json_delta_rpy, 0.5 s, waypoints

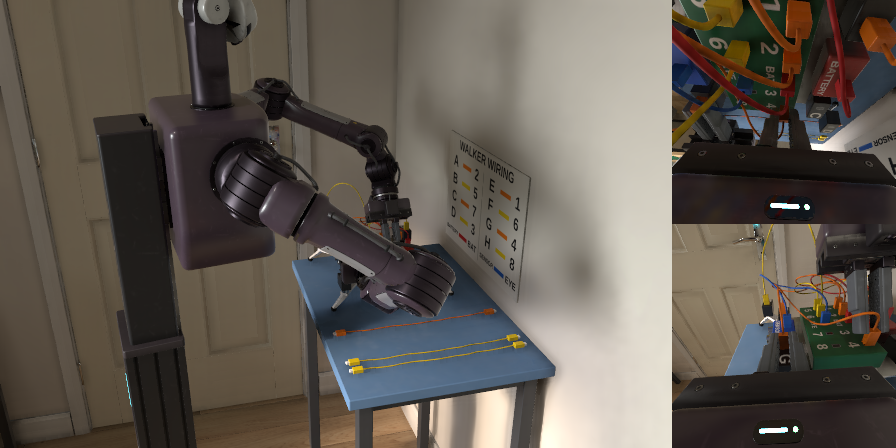R 399 164 93, 14 98 -16, 99 -15 0, 12. L 508 163 102, -8 -54 -84, 99 -15 0, 12. Base. Camera -170 -1166 789, 34 86 -38, 93 -37 -2

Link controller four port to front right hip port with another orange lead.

{"right": {"position": {"x": 0.3, "y": 0.3, "z": 0.2}, "rotation": {"roll": -1.1, "pitch": 0.5, "yaw": 0.1}, "grip": 0.00}, "left": {"position": {"x": 1.2, "y": -0.3, "z": -0.2}, "rotation": {"roll": 0.5, "pitch": 0.0, "yaw": 0.1}, "grip": 0.00}, "base": {"forward": 0.0, "left": 0.1, "turn_left": 0.0}}
